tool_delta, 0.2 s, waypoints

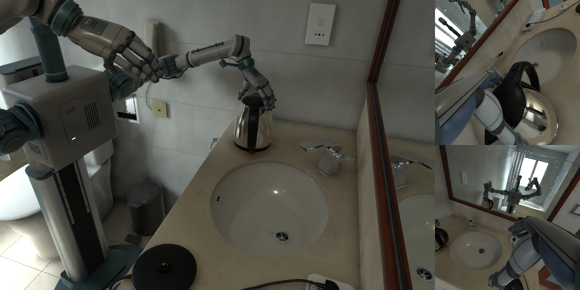R -168 218 636, 28 89 36, 92 -14 -36, 93, tips 15 -10 122, 21 103 119, 4 105 123, -13 105 119, -28 101 98. L 137 512 1101, 0 100 0, -66 0 75, 93, tips 15 25 116, 22 -119 108, 4 -121 113, -13 -121 110, -28 -112 90. Camera 683, 0 53 85, 100 0 0

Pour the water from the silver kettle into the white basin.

R500500500 L501499486t499513489i500489491m500489490r500492493l497490489
